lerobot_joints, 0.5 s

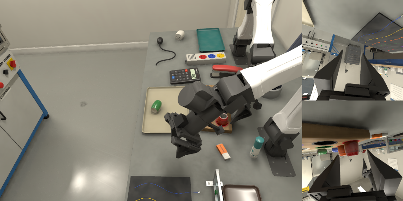R joints 84 29 98 9 134 34, 216 188 61, 75 42 -51, -50 86 -3, 75. L joints -12 -15 128 21 92 3, 398 373 118, 69 18 -70, -26 96 -1, 51. Camera 393 753 707, 12 -70 -70, -99 -7 -10
{"right_j1.pos": 83.7, "right_j2.pos": 28.8, "right_j3.pos": 97.7, "right_j4.pos": 9.2, "right_j5.pos": 134.2, "right_j6.pos": 33.7, "right_grip.pos": 100, "left_j1.pos": -11.6, "left_j2.pos": -14.8, "left_j3.pos": 127.6, "left_j4.pos": 21.4, "left_j5.pos": 92.1, "left_j6.pos": 3.1, "left_grip.pos": 68}

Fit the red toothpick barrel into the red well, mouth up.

{"right_j1.pos": 86.7, "right_j2.pos": 21.5, "right_j3.pos": 91.2, "right_j4.pos": 23.7, "right_j5.pos": 136.0, "right_j6.pos": 36.5, "right_grip.pos": 100, "left_j1.pos": -11.6, "left_j2.pos": -14.8, "left_j3.pos": 127.6, "left_j4.pos": 21.4, "left_j5.pos": 92.1, "left_j6.pos": 3.1, "left_grip.pos": 68}
